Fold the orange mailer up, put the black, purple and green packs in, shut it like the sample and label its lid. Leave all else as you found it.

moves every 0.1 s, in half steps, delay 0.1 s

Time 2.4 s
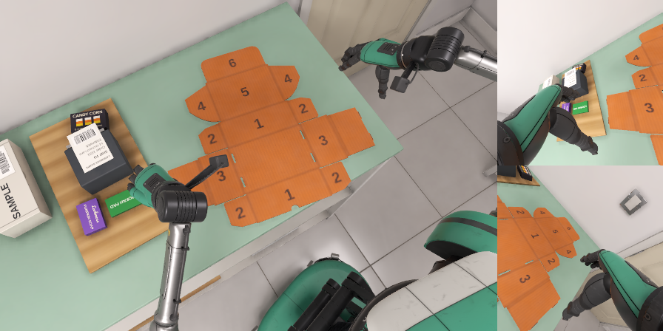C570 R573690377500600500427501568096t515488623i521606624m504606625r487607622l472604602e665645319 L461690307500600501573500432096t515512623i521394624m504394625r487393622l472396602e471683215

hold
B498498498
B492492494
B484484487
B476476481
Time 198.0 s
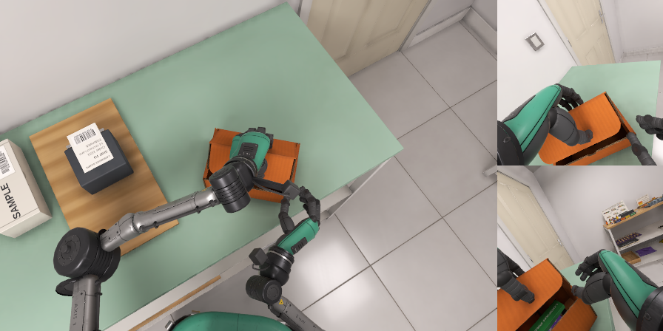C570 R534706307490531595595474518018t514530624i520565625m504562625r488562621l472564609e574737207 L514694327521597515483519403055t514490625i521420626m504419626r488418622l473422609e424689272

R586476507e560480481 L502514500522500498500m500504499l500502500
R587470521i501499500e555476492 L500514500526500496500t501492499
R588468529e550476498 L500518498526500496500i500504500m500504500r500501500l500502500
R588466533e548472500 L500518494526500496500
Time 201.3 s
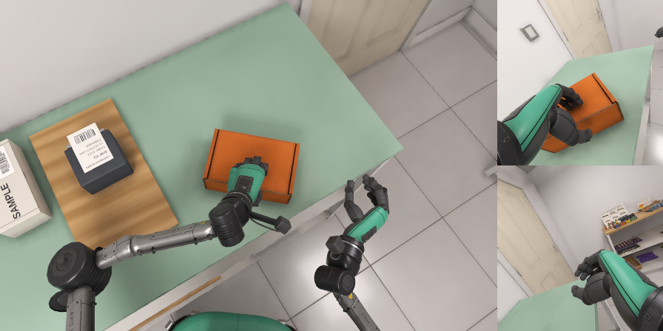C570 R565696314489534594594473521017t515531624i521563625m504562625r487563621l472565609e592728205 L512712317520597515482519403054t514488624i521419625m505420624r488418622l473421609e418699267

R490488521475476480500t500504500i500495500m500495500r500496500 L471450514502512502500t500508500i500491500m499492501r500492500l500487499e472470502
R490490519473476480500t500504500i500496500r500496500 L448458522506524504500t500514500i500486500m500484501r500487500l500483497
R488490519473476480500t501508498i499496499m500498499 L430468529510532507500t501515500i500486500m500482500r500486500l500485496
R486490519473476480500t500501500i500499500m500499500r500499500 L419472530509536509500i500490500r500490500l499491497
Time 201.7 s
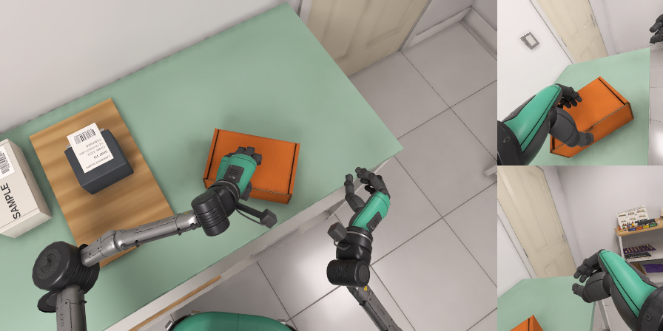C570 R562694318479554581583466545003t515538623i521556625m504557625r487557621l472560609e598722210 L501703321519597516465522409084t515503624i521404625m504404626r488403622l473403606e409694265

R488488521475476482500t501504499i500497499m500498499 L415476532509538509500l499496498
R488490521475476482500t501511496i500493498m500496499 L417474534510538507500
R486490521475476482500t500501500i500499500m500499500 L417476532510538507500
R480492519473476480500t499496502i500503501m500502501r500499500 L413476529510536507500
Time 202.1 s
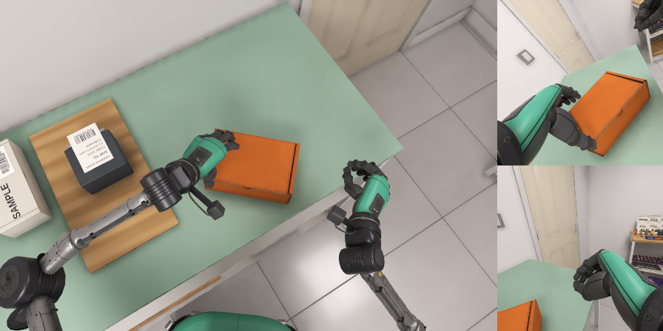C570 R560693322475569568571465562000t516543622i521554624m504554624r487558621l472560609e601715218 L486698328518597517443525422090t515506624i521401625m504401625r488400622l473404606e396690258

R469496512473476480500m500503501 L404482525512528501500
R455500507475478482500 L394488518512520495500
R448502504477478482500 L387494509513514489500
R444500502475476482500 L383494507513510487500
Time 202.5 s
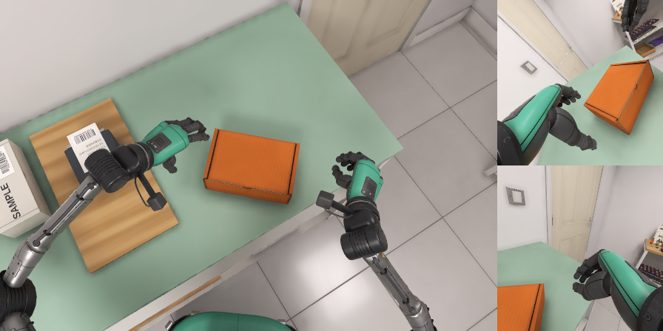C570 R552694323475583550555470578005t515537625i521557625m504557625r487557621l472560609e599710229 L465695332524594523432533434090t515506624i521401625m504401625r488400622l473404606e384687247

R444502502475476482500e478472554 L381496507511510487500
R444502502475476482500 L383496507511510487500
R446504502475478482500 L383498507511510487500e468482445
R444502502475478482500 L383498505513510487500
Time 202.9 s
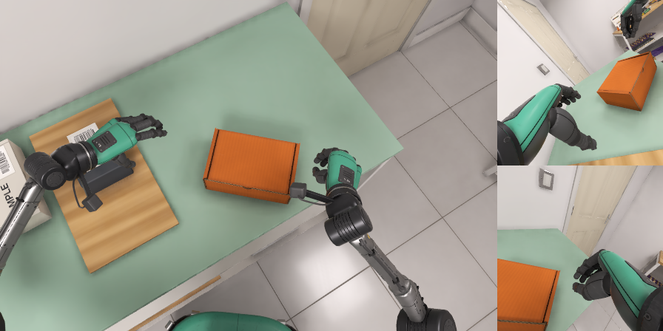C570 R540695323480593530537479591005t515537625i521557625m504557625r487557621l472560609e594704240 L441694334535589529432545442090t515506624i521401625m504401625r488400622l473404606e375685234

R444502502475476482500 L383496507513510487500
R446504502477478482500 L385500507511510485500
R466502501487486489500 L385506507513508483500
R488500501494494496500 L385514507516504481500
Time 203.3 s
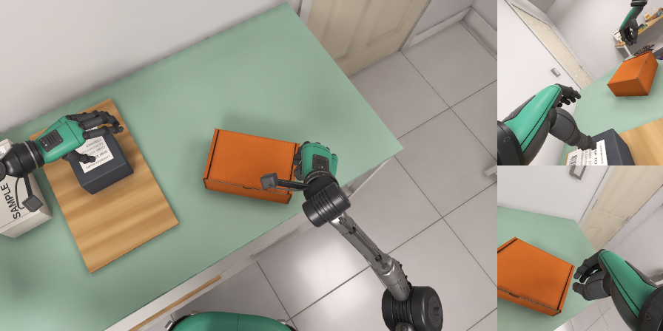C570 R530696323488598513522490597005t515537625i521557625m504557625r487557621l472560609e586699249 L417694337547581535435558451090t515506624i521401625m504401625r488400622l473404606e373685229

L387520505518500479500
L391524508518498477500e515530515
L403532508516498481500e522532528
L423540508513500483500e531538541
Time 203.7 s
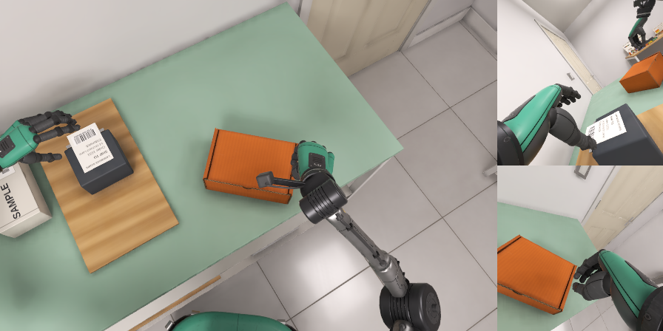C570 R530696323488599512521490597005t515537625i521557625m504557625r487557621l472560609e586699249 L392699339559567546447574459090t515506624i521401625m504401625r488400622l473404606e376691231

R500500500 L447552508511500485500
L465554507507500489500
L484536503504500494500
hold
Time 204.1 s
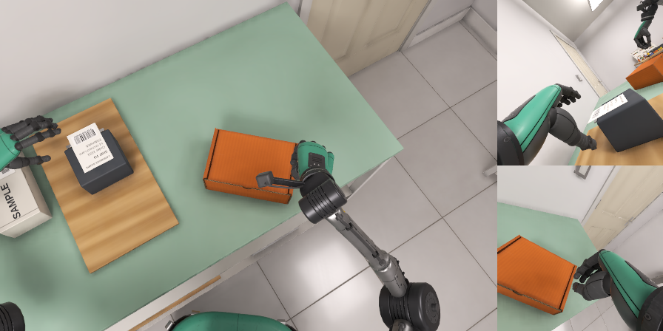C570 R530696323488599512521490597005t515537625i521557625m504557625r487557621l472560609e586699249 L386708340563560549453580463090t515506624i521401625m504401625r488400622l473404606e382697238

hold
L502498500
hold
hold
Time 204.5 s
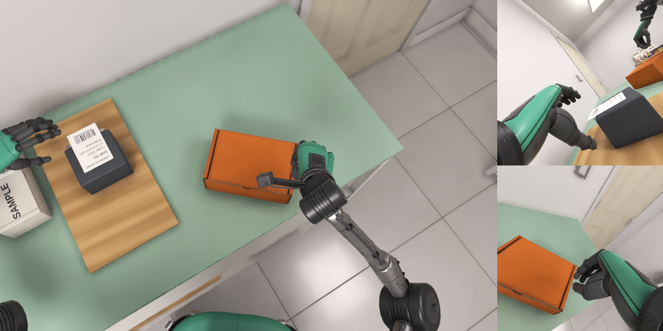C570 R530696323488599512521490597005t515537625i521557625m504557625r487557621l472560609e586699249 L386708340563560549452580463090t515506624i521401625m504401625r488400622l473404606e382697238

hold
Lt500501500i499499500m500506500r500501500
Lt500503500i497497500m500527493r500519498l500503501
Lt500505499i496495499m501549472r501548482l503533501
Lt500505499i495495499m502546457r502556458l506555481
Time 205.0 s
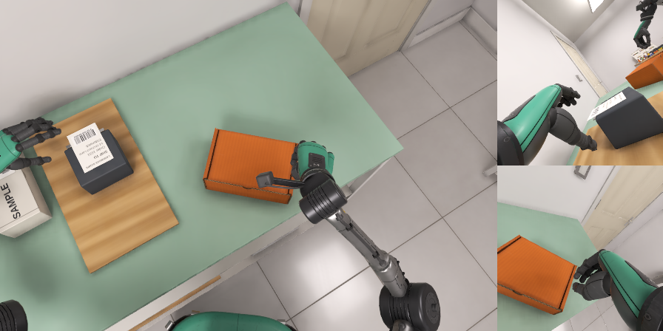C570 R530696323488599512521490597005t515537625i521557625m504557625r487557621l472560609e586699249 L386708340563560549452580463081t515509624i518397625m505429617r488422619l473413610e382697238

Lm502527459r502537451l506549458
Lm501508479r501514466l502525456
Lm501502493r501502486l500504472
Lm500501495l501500491
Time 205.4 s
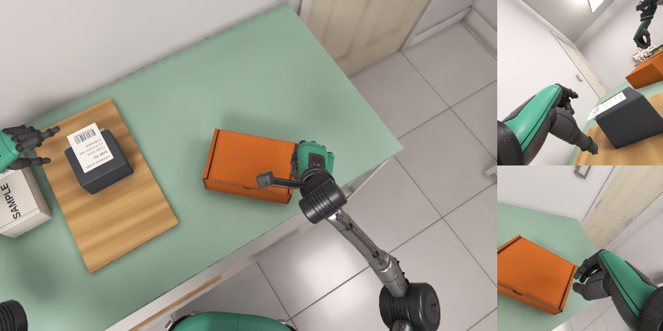C570 R530696323488599512521490597005t515537625i521557625m504557625r487557621l472560609e586699249 L386708340563560549452580463071t515512623i515396624m506456579r490460571l478462565e382697238

L500500500t500498501i500503501r500500495l501499495
L504504502t500492501i500508501m500500497
L506506504500500498500t500489501i500512501
L508508507t500487501i500510500
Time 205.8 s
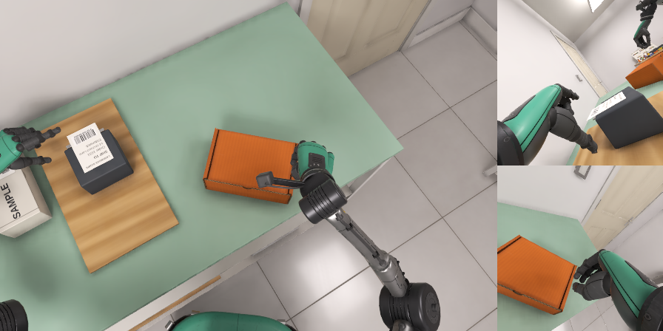C570 R530696323488599512521490597005t515537625i521557625m504557625r487557621l472560609e586699249 L387709341564560549453580463058t515504624i515407627m506456574r490460567l479461560e382697239

L508508507
L508510507502500500500t500495499i500507499
L506510506502500498500t500497498i500511500
L506508506t500492499i500512500
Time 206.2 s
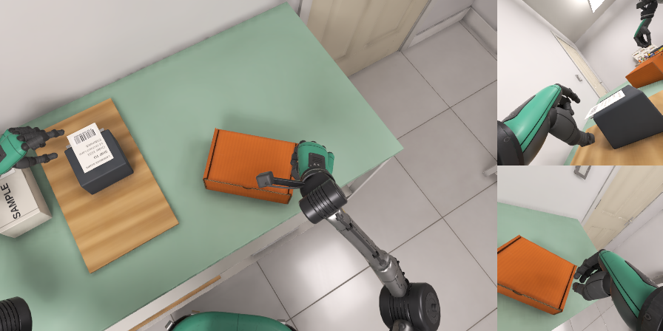C570 R530696323488599512521490597005t515537625i521557625m504557625r487557621l472560609e586699249 L388710342564559549453581464046t515496625i515415625m506456574r490460566l479461560e384698240

L507508509t500489500i500512500
L508508507502500498500t500489500i500512500
L508508507t500489500i500512500
L507506509t500491500i500511500
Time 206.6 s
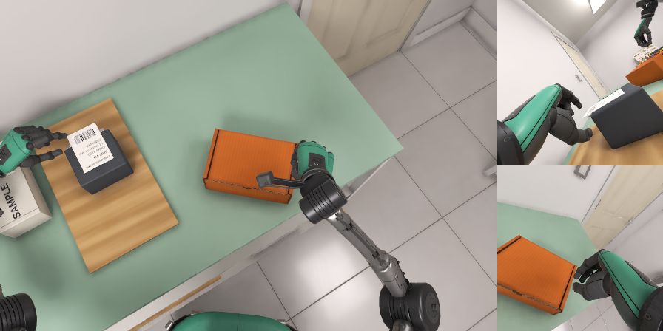C570 R530696323488599512521490597005t515537625i521557625m504557625r487557621l472560609e586699249 L389712344565557550455582465026t515484624i515430626m506456574r490460566l479461560e385699242

L509506511t500491500i500506500
L513502511t500490500i500504500
L515502511502498498500t500499499i500504499l500500499
L517500511t500494498i501509497m500500498r500499498l500500498
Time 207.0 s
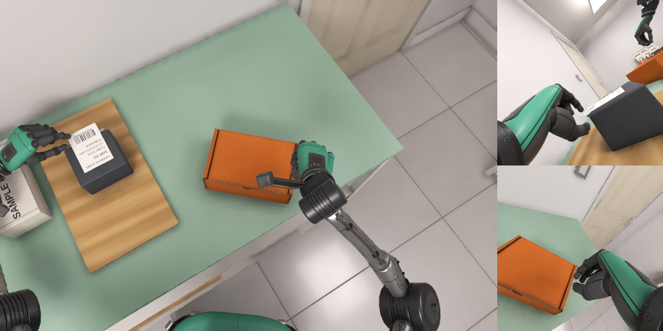C570 R530696323488599512521490597005t515537625i521557625m504557625r487557621l472560609e586699249 L392713346565557551455582465012t515474624i515438625m506456574r490460566l479461560e387699244

L517502511t500497500i499500500m499500500r500499500l500500499
L517500513t500496500i500502500m499500500
L515500513t501492498i501506498m500500498r500500498l500499499
L510500507t500500501i500497500m500500501r500501500l500500501
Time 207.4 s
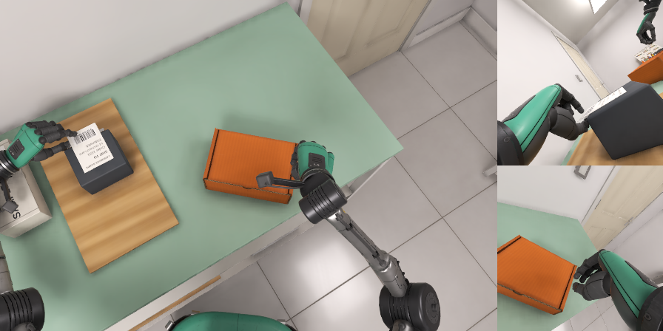C570 R530696323488599512521490597005t515537625i521557625m504557625r487557621l472560609e586699249 L395713349565556551456583465006t516470623i516442624m506456573r490459566l479461559e388700245

L504500502t499500501i499495501
Lm500500502r500500501
Lt500499500i500499501
Lt500494500i500504500
hold
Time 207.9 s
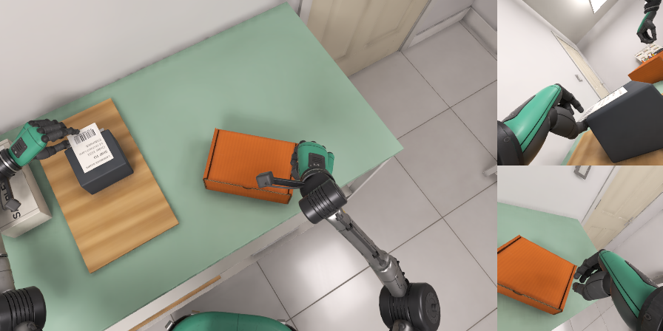C570 R530696323488599512521490597005t515537625i521557625m504557625r487557621l472560609e586699249 L396713349565556551456583465007t515469624i516438625m506456575r490460566l478461560e388700245

Lt500495500i500505500
Lt500495500i501504500
Lt500495500i501504500
Li501505500
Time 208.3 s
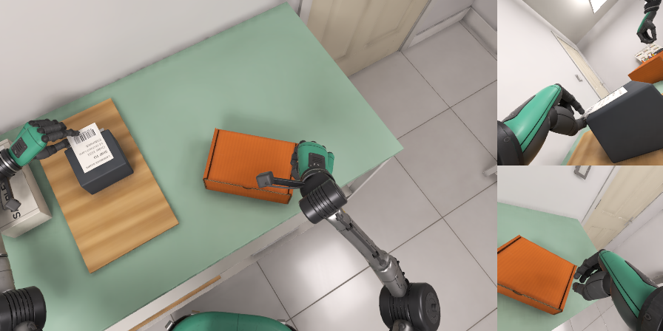C570 R530696323488599512521490597005t515537625i521557625m504557625r487557621l472560609e586699249 L396713349565556551456583465000t515463624i516444625m506456575r490460566l478461560e388700245

Lt500495500i500504500
Lt500498500
Lt501493497i501506497m500500498r500500499l501500499
Lt501489495i502511495m500500497r500500497l501500497
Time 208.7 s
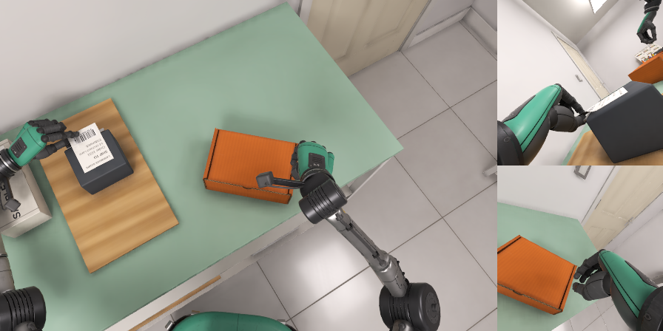C570 R530696323488599512521490597005t515537625i521557625m504557625r487557621l472560609e586699249 L396713349565556551456583465000t515459625i516446626m506456575r490460566l478461560e388700245

Lt502487494i503513494m500500497
L500498498500500498500t501488496m500500497r500500497
L502490496502500496500i502513495m500500497r500500497l501499497
L505480492504502494500t501488495i501514494m500500497
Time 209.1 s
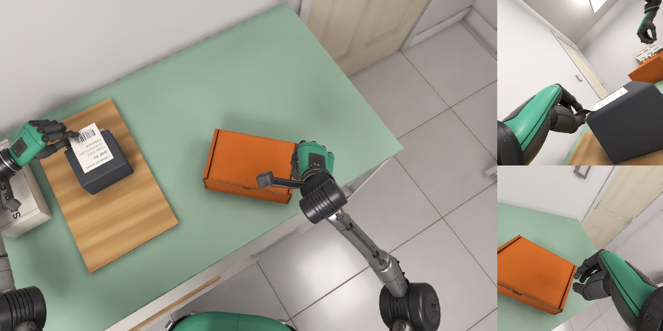C570 R530696323488599512521490597005t515537625i521557625m504557625r487557621l472560609e586699249 L396713349565556551456583465000t515457623i518447625m506456571r490460563l479461557e388701245

L505472490507502492500t502486494i502516493m500500497r500500497
L507464487509500491500t503485494i503517492m500500497r500499497l500500498
L509458485509500491500m500500497l500500498
L509452485509500491500i498516492m500500497r500499497l500500498
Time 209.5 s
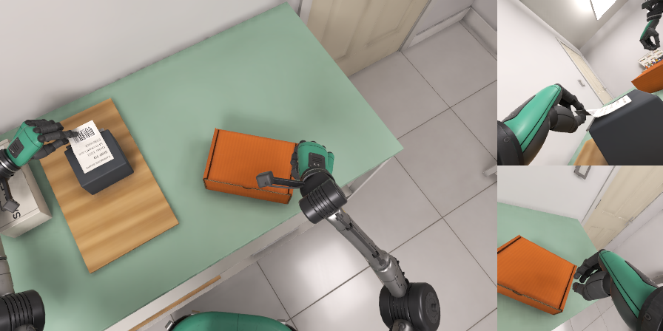C570 R530696323488599512521490597005t515537625i521557625m504557625r487557621l472560609e586699249 L397707347568549554461587470000t515455623i522448625m506456567r490460559l479460554e387703241

L507442490505500492500
L506432494t505487495m500499497r500499498l500499499
L520428500498500502500
L540430501496500506500t509486495i502515494r499499499l500499499
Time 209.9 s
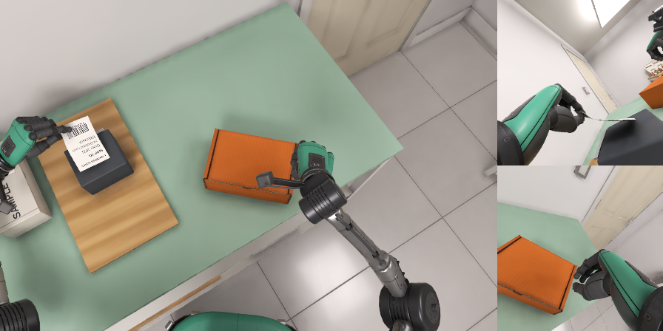C570 R530696323488599512521490597005t515537625i521557625m504557625r487557621l472560609e586699249 L399693345570546554464589472000t511455623i517448624m506455563r490458557l479459552e384702238

L568446497496498506500
L591466495500494502500
L603486494502492498500t510486494i503515493r500499499l500499500
L607496494504490496500
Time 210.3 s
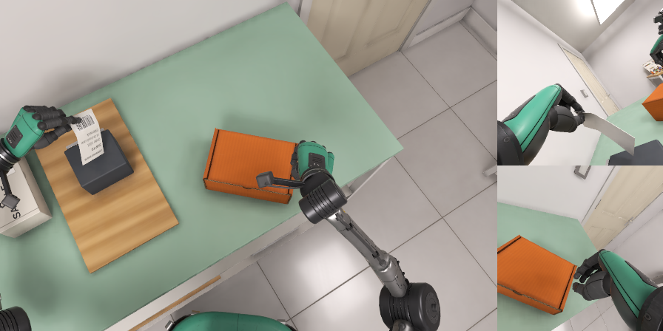C570 R530696323488599512521490597005t515537625i521557625m504557625r487557621l472560609e586699249 L416685345567548556463587469000t511456623i517448625m506455563r490458556l478459551e382704233

L607502496504490496500e506526478
L607502496504490496500
L607502496504490496500
L607502494504490496500t510486494i501515493
